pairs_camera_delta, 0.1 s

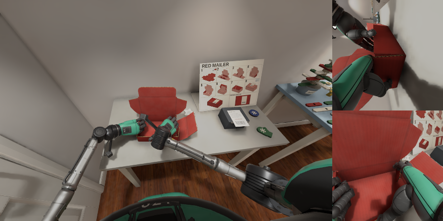R -30 101 648, -34 38 86, 64 -58 51, 96, tips 15 -36 106, 21 130 107, 4 133 107, -12 130 105, -31 125 83. L -154 88 686, 15 -15 98, -99 2 15, 4, tips 15 -42 120, 21 -61 124, 4 -62 124, -12 -63 121, -28 -63 109. Base. Head -8 46. Camera 607, 1 -66 -75

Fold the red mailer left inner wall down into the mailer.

R: position x=+1 y=+0 z=+4 rotation rx=-0.9 ry=+0.1 rz=+1.5 thumb thumb_x=-1 thumb_y=+0 thumb_z=+0 index index_x=+0 index_y=+1 index_z=-1 middle middle_x=-22 middle_y=+5 middle_z=-7 ring ring_x=+12 ring_y=-16 ring_z=+7 little little_x=+1 little_y=+0 little_z=+0 | L: position x=+1 y=+5 z=+6 rotation rx=+0.3 ry=+0.1 rz=+0.3 grip=-4 thumb thumb_x=+2 thumb_y=-2 thumb_z=+0 index index_x=+0 index_y=+0 index_z=+0 middle middle_x=+0 middle_y=+0 middle_z=+1 ring ring_x=+0 ring_y=+2 ring_z=+0 little little_x=+0 little_y=+1 little_z=+0 | base forward=+0 left=+0 turn_left=+0.0
